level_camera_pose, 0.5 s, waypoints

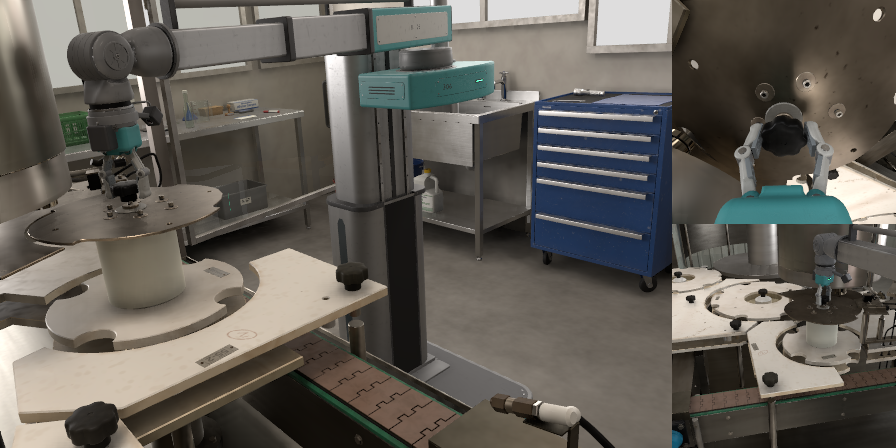R -330 203 838, 0 100 0, 96 0 -27, 44. Camera 371, -3 32 95, 100 8 0
R418551459500600500596500473044

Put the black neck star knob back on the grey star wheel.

R418551459500600500597500476055
